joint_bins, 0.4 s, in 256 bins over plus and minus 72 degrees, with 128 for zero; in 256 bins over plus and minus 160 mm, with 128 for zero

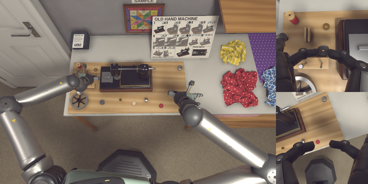R joints 139 57 -116 129 -75 -3 -101, 542 -269 308, 57 0 -82, -13 -99 -9, 28, tips 0 -24 129, 23 99 133, 0 22 131, -23 101 131. L joints 107 44 -123 102 -51 -26 -125, 671 284 99, 58 11 -81, 7 -99 -8, 17, tips 0 21 129, 23 -78 145, 0 -15 131, -23 -85 143. Torso joints 696. Base. Camera 205 -100 1199, 34 5 -94, 12 -99 -1

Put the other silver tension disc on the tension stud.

128 128 128 128 128 128 128 57 128 128 128 128 128 128 128 128 128 128 128 128 127 133 120 151 154 81 128 6 128 128 128 128 128 128 128 128 128 128 128 128 128 128 128 128
